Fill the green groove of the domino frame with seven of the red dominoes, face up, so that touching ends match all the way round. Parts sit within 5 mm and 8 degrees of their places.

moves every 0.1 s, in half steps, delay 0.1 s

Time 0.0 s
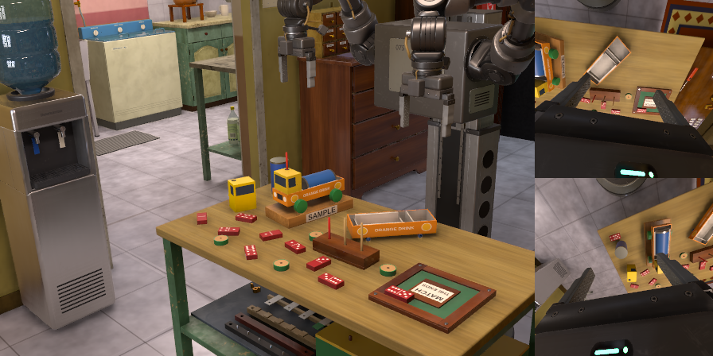C520 R516586681500600500559500419110e543497744 L585599591500600500559500420110e646520600

hold
R500494500 L500494500
R500480500e500482500 L500480500e500482500
R501464501e500464500 L500464500e500464500
R501452501e501454501 L501452501e500454500
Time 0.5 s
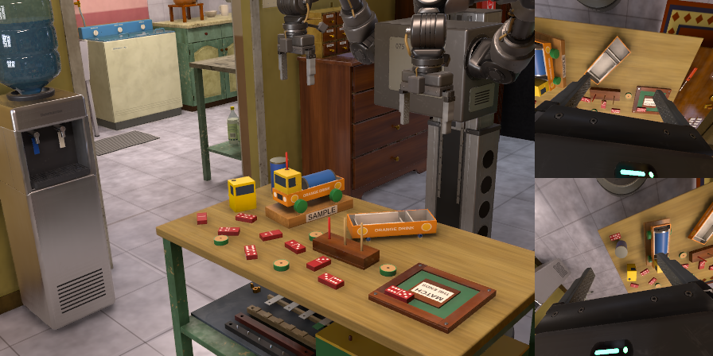C520 R516583681500600500559500419110e544496744 L585596591500600500559500420110e646518600

R501448501e504454501 L501448501e500454503
R500452500e501458501 L500452500e500456503
R499460499e499460499 L499460501e500460500
R499476499e494464497 L500476500e500466494
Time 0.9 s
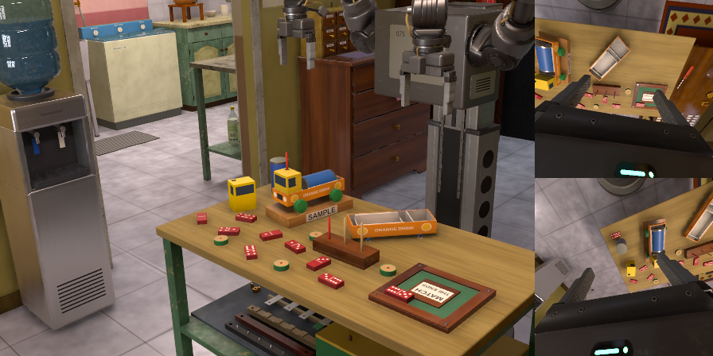C520 R516572681500600500559500419110e544486744 L585585591500600500559500420110e646508601

L500490500
hold
hold
hold
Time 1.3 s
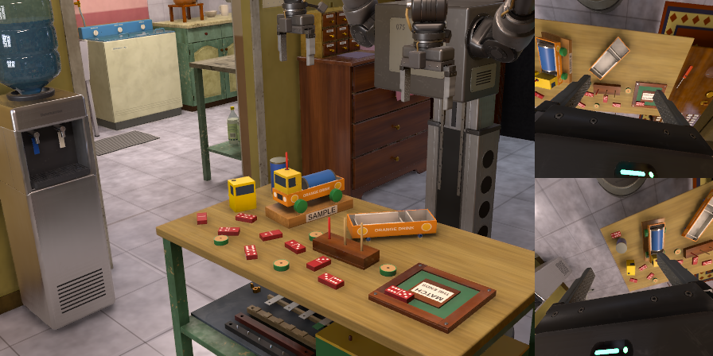C520 R516571681500600500559500419110e543482743 L585583591500600500559500420110e646504600

R500498503
B503500500
B513500500
B528500500
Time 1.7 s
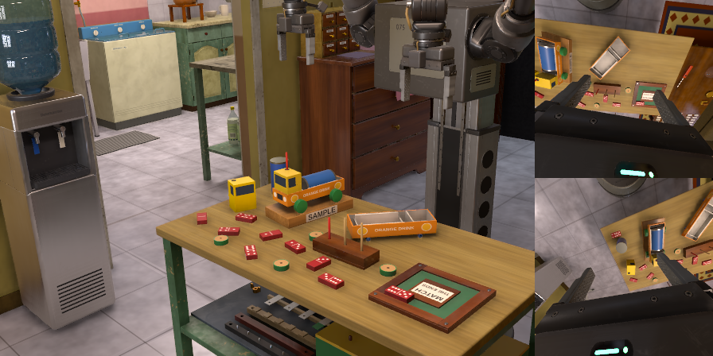C520 R516570681500600500559500419110e543482743 L585583591500600500559500420110e646504600

B542500500
B551500500
B554500500
B551500500
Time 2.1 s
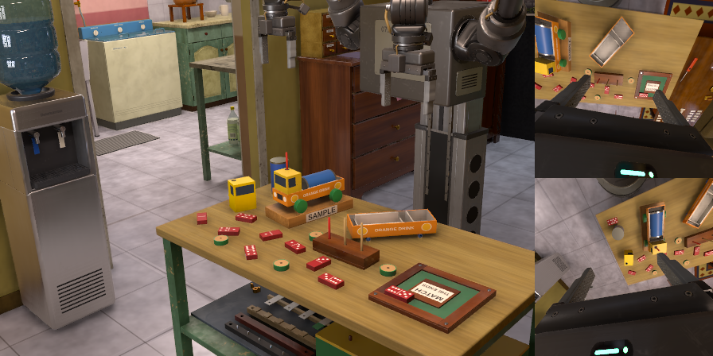C520 R500571669500600500559500419110e530482734 L569583579500600500559500420110e633504590

B541500500
B526500500
B510500498
B501500491
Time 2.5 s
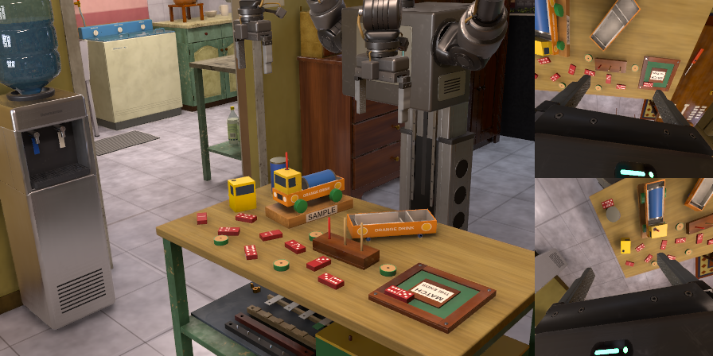C520 R487571659500600500559500419110e515482723 L556584569501600500559500420110e618504580

B499500478
L499498504 B500500463
B500500450
R490504501 B500500440
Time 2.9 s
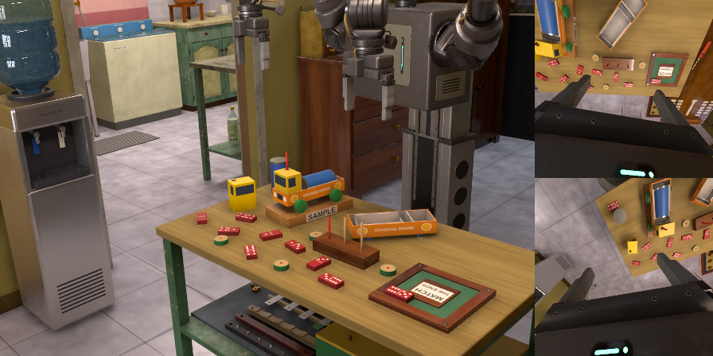C520 R485570670500600500553500415110e516482728 L546583575500600500553500415110e610504579

B500500433
L503496506 B500500428
B500500427
B500500429
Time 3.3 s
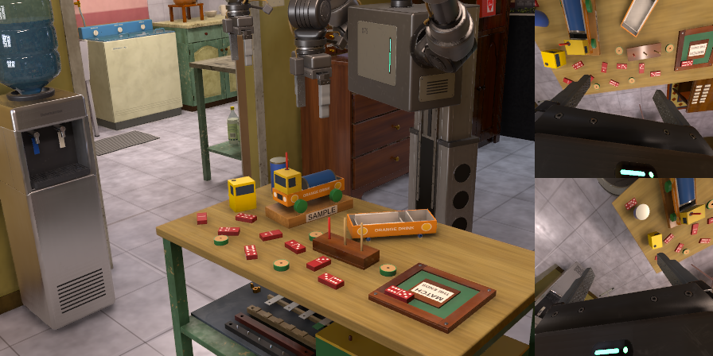C520 R477570696500600500534500406110e520482746 L517583591500600500534500406110e582504581

B500500434
B500500442
B500500452
B500500464
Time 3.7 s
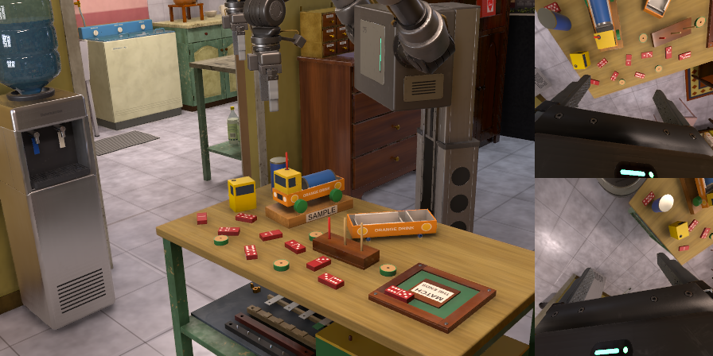C520 R475571721500600500516500401110e527482763 L494583610500600500516500401110e555504589

L503500497 B500500478
R501500496 L503500494
hold
hold
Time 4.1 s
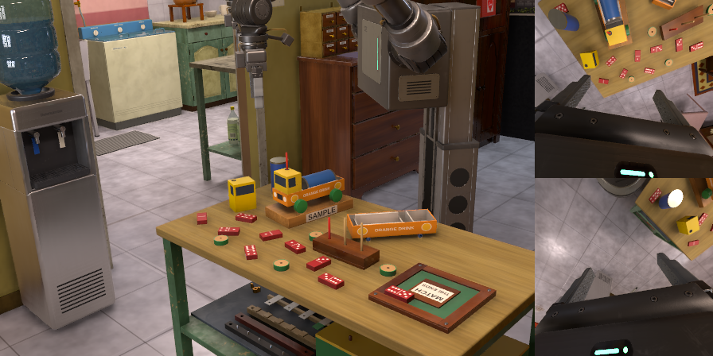C520 R476571729500600500510500400110e531482769 L489583616500600500510500401110e546504593

hold
hold
hold
hold
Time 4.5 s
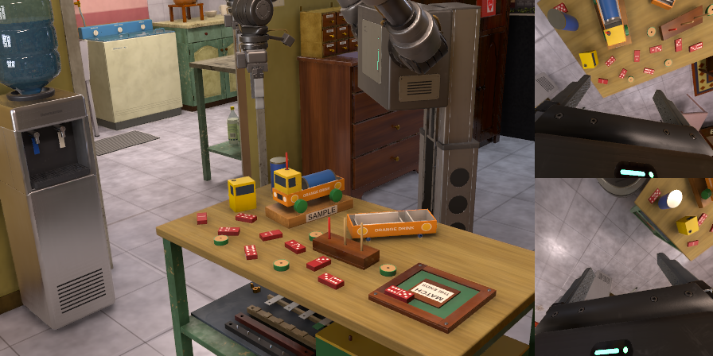C520 R476571728500600500510500401110e531482768 L489583616500600500511500401110e547504593

hold
L497500486500502500460
L493500470500506500460
L490500451500510500460
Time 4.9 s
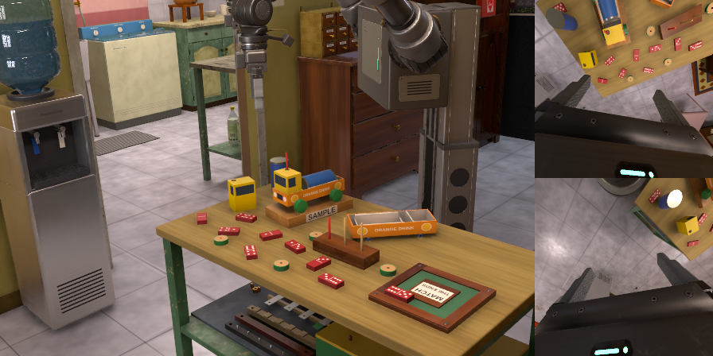C520 R476571728500600500510500401110e531482768 L489583614500600500509500400110e547504592

L487500434500514500500
L488500412500518500500
L491500398500520500500e507504490
L499502393499520501460
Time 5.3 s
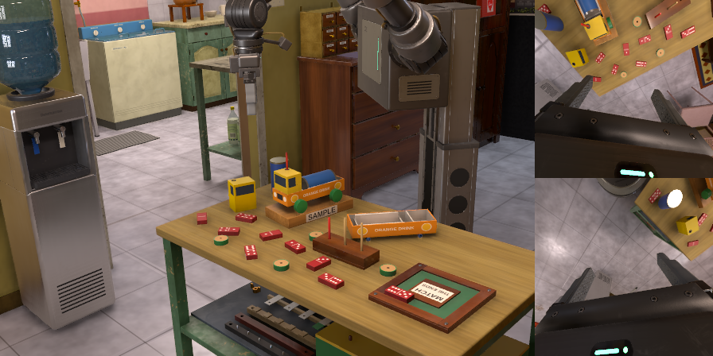C520 R475571728500600500510500401110e531482769 L486583598501600501498501400096e547506590

L508504392499520501460
L519508395497520500472
L530514398497522500500
L542526404499522501500
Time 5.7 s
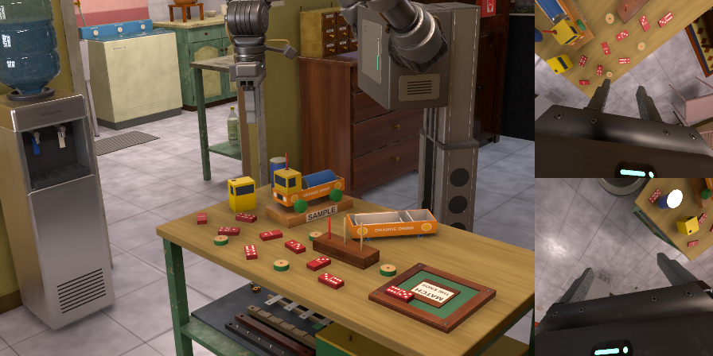C520 R476571728500600500510500401110e531482769 L489585576500600500483500401046e549509586

L549534411500520500500
L556544420499520499500
L560552430497522500500
L562560440499522501500
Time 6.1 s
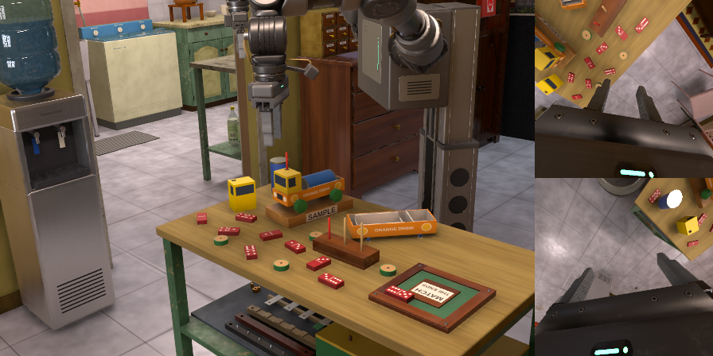C520 R476571728500600500510500401110e531482769 L498591559500600501470501405046e556517576

L562566449500520500500
L562576457499520499500
L558584464499522499500
L551588471500522500500
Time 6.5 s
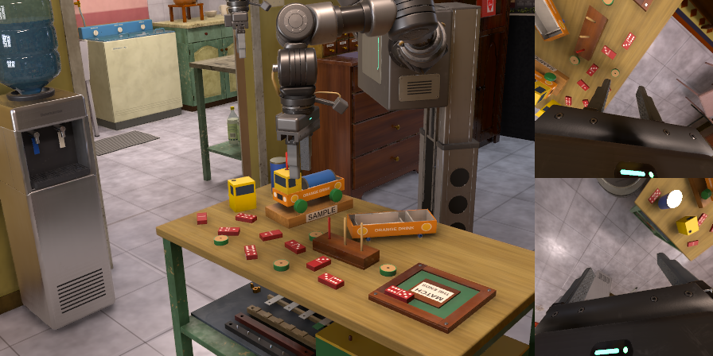C520 R476571728500600500510500401110e531482769 L511606547500600500455500411046e568529566

L544594476500520500500
L538598481500520500500e531570477
L531600486500522500500e528576480
L525602489500520500500e517572486
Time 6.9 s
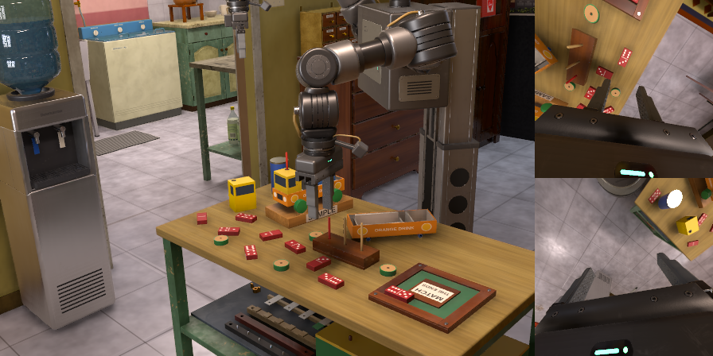C520 R476571728500600500510500401110e531482769 L521626542500600500441501419046e576542560

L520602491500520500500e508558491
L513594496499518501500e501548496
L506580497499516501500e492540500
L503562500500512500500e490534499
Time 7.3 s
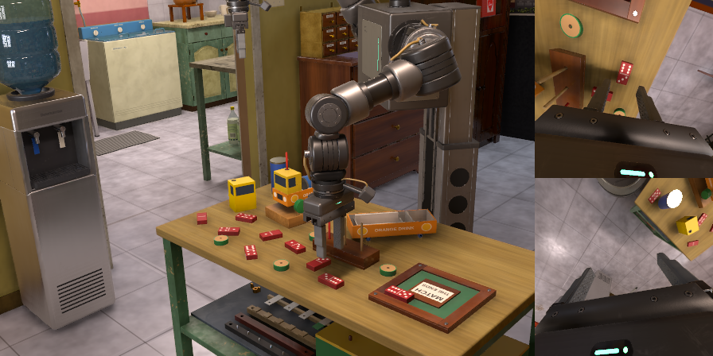C520 R476571728500600500510500401110e531482769 L525650540501600500429500430046e578555558

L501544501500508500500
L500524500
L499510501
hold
